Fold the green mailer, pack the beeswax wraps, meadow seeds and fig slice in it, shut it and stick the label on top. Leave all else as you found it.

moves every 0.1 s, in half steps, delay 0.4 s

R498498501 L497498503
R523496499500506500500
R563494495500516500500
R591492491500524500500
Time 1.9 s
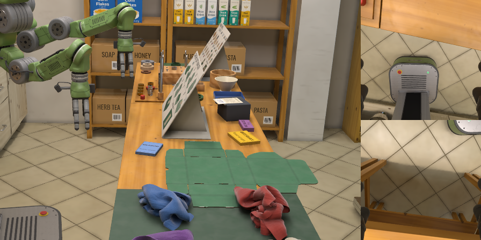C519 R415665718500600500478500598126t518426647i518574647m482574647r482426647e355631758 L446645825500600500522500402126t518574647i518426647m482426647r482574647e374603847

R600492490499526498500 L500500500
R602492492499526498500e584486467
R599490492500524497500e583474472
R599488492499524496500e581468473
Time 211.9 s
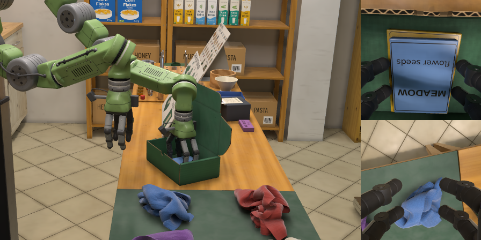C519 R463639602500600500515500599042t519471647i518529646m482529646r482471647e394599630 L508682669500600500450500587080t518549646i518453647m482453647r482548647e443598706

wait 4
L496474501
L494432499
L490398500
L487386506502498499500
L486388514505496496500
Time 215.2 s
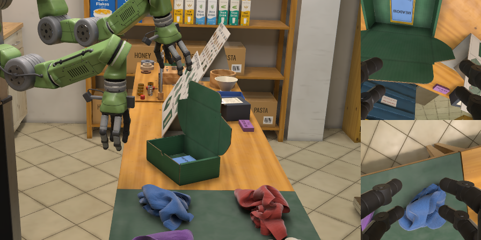C519 R458639599500600500521500598042t519471647i518529646m482529646r482471647e392599631 L501604682526595517445500583087t518551646i518448647m482448647r482551646e431583711

B515535421
B515535421
B515534423
B513532427
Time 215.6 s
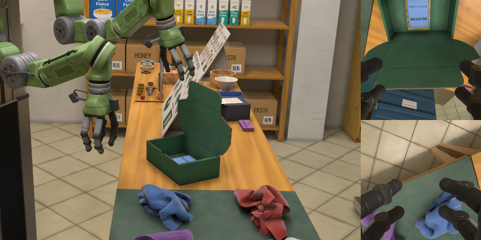C519 R447639592500600500539500592042t519471647i518529646m482529646r482471647e387599637 L504604666529595512462500592087t518551646i518448647m482448647r482551646e441582706

B512529434
B510526442
B508521453
B506516464
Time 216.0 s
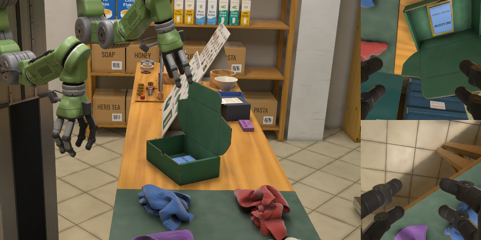C519 R433639587500600500557500582042t519471647i518529646m482529646r482471647e383599642 L504604648530595506481500598087t518551646i518448647m482448647r482551646e449582701

B504510477
hold
hold
hold
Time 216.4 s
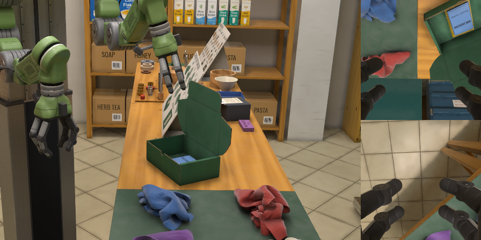C519 R420639585500600500570500571042t519471647i518529646m482529646r482471647e381599648 L501604633531595501498500600087t518551646i518448647m482448647r482551646e456582695

hold
hold
hold
hold
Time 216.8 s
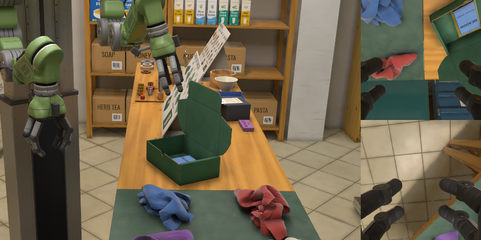C519 R417639585500600500573500568042t519471647i518529646m482529646r482471647e380599649 L499604629531595499502500600087t518551646i518448647m482448647r482551646e457582693

L535498531500490500500t500495500i500505500m500505500r500495500
L570498557500482500500
L586496571500478500500i500505500m500505500r500495500
L586498571500476500500t500498500i500504500m500504500r500496500
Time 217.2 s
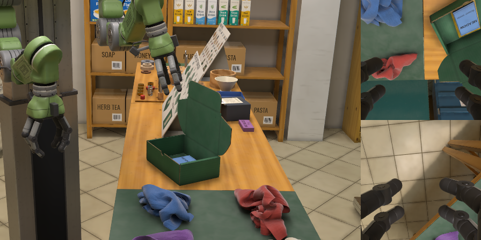C519 R417639585500600500573500568042t519471647i518529646m482529646r482471647e380599649 L499604629531595499502500600087t518551646i518448647m482448647r482551646e457582693

L588496570500476500500m500503500
L587498569500476500500t500498500
L584496571500476500500t500499500i500504500m500504500r500495500
L581498574500474500500t500493500i500513499m500513499r500487499
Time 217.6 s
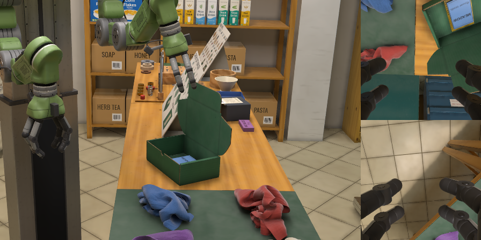C519 R417639585500600500573500568042t519471647i518529646m482529646r482471647e380599649 L511604638531595503492500600078t518547646i518453647m482453646r482547646e462583697

L576498580500474500500t500499500i500500501m500500501r500501500
L569498585500472500500i500496500m500497500
L563498590500470500500i500494500m500494500
L559500594500468500500r500503500
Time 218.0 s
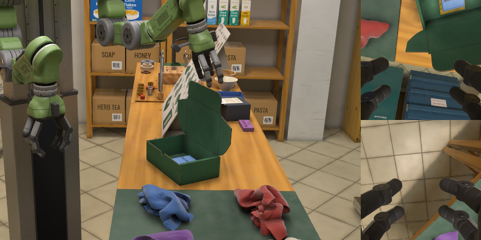C519 R417639585500600500573500568042t519471647i518529646m482529646r482471647e380599649 L529604652529595507475500597074t518545646i518456647m482456646r482544646e470582701

L554500595498468501500
L550502596498468501500
L548502597498468501500
L547504599498468501500
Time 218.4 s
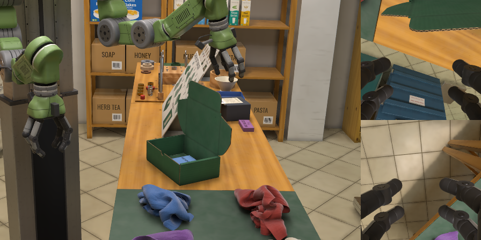C519 R417639585500600500573500568042t519471647i518529646m482529646r482471647e380599649 L545604669526596513455500589071t518544646i518457647m482457647r482543646e478581706

L545506600498466501500
L539512602498464501500
L532516603497464503500
L528520604497464503500
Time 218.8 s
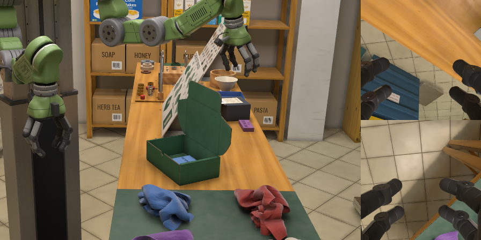C519 R417639585500600500573500568042t519471647i518529646m482529646r482471647e380599649 L556605689521596517436500577072t518544646i518456646m482456646r482544646e484580714

L523522605496462501500
L519526603496462501500
L515528601496462501500
L515534601496464501500
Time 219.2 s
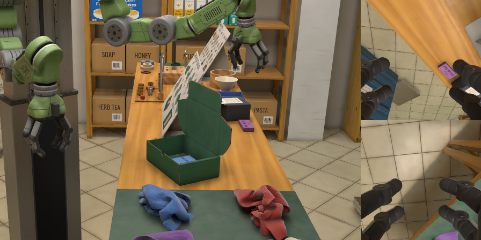C519 R417639585500600500573500568042t519471647i518529646m482529646r482471647e380599649 L565607710514597520419500558072t518544646i518456646m482456646r482544646e490580722

L516542598496466501500
L513552592497468500500
L511564584497472500500
L509574575497476500500
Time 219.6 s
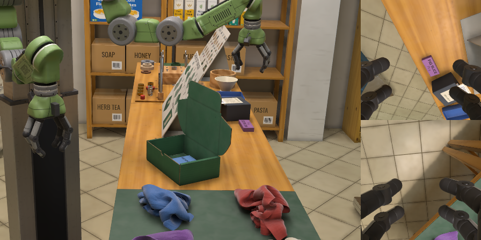C519 R417639585500600500573500568042t519471647i518529646m482529646r482471647e380599649 L570613732507598519406500533072t518544646i518456646m482456646r482544646e496583731

L506584565499480498500
L504590556499484498500
L505594550497488497500
L504594549497488497500
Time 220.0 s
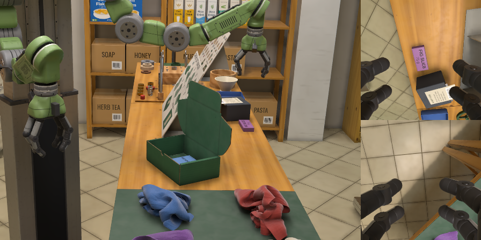C519 R417639585500600500573500568042t519471647i518529646m482529646r482471647e380599649 L573624751501599517401499510072t518544646i518456646m482456646r482544646e501591740

L504594549497488497500
L504588546499488498500
L503556529500492497500
L499520508
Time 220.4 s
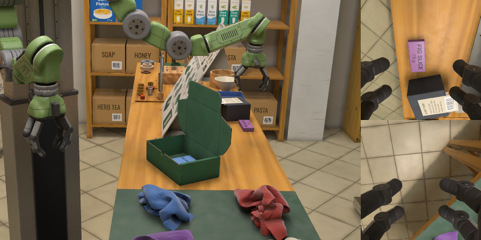C519 R417639585500600500573500568042t519471647i518529646m482529646r482471647e380599649 L575643764498599515400499497072t518544646i518456646m482456646r482544646e501599746

hold
hold
hold
hold
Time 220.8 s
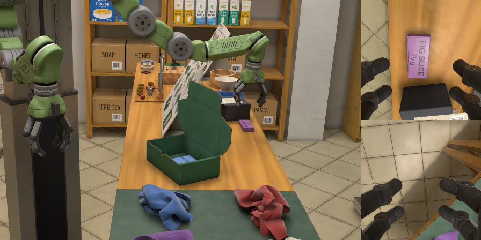C519 R417639585500600500573500568042t519471647i518529646m482529646r482471647e380599649 L576661773497599514401498489072t518544646i518456646m482456646r482544646e502601751

L499498498
L497498497
hold
hold
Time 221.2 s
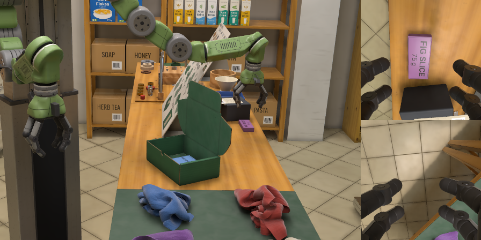C519 R417639585500600500573500568042t519471647i518529646m482529646r482471647e380599649 L576661773498599514401500489072t518544646i518456646m482456646r482544646e501602750

hold
L500526513494502499500
L501558527489502499500
L501572533489502499500
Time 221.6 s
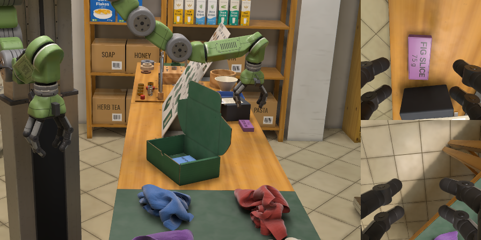C519 R417639585500600500573500568042t519471647i518529646m482529646r482471647e380599649 L576661772498599514401500489072t518544646i518456646m482456646r482544646e501602750

L501566530490502498500
L501558520
L498550510497500497500
L497544503
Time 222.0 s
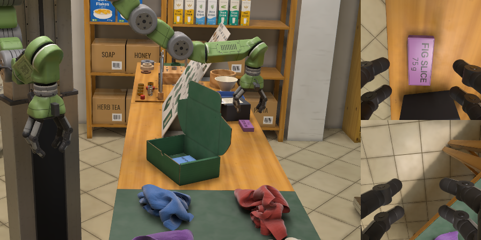C519 R417639585500600500573500568042t519471647i518529646m482529646r482471647e380599649 L577669775498600509401499490072t518544646i518456646m482456646r482544646e503600753

L497540503499502498500e541430513
L497524500e541428513
L497506500499500498500
hold
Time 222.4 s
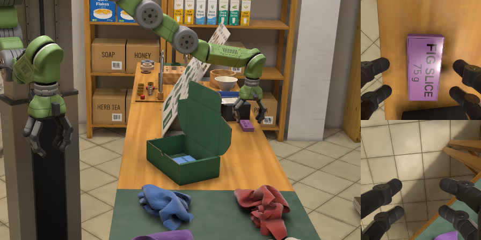C519 R417639585500600500573500568042t519471647i518529646m482529646r482471647e380599649 L577681779499600506400499490072t518544646i518456646m482456646r482544646e507595757

hold
L494496499t500499500i500501500m500501500r500499500
Lt500493500i500507500m500507500r500493500
Lt500488500i500512500m500512500r500488500
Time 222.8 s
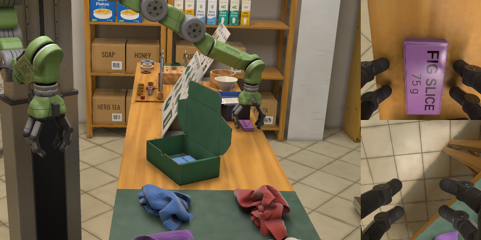C519 R417639585500600500573500568042t519471647i518529646m482529646r482471647e380599649 L578686779499600505400499491072t518544646i518456646m482456646r482544646e513585759

Lt500488500i500512500m500512500r500488500
Lt500488500i500512500m500512500r500488500
Lt500489500i500512500m500512500r500488500
Lt500498500i500503500m500503500r500497500
Lt500487496i500521494m500519494r500480494
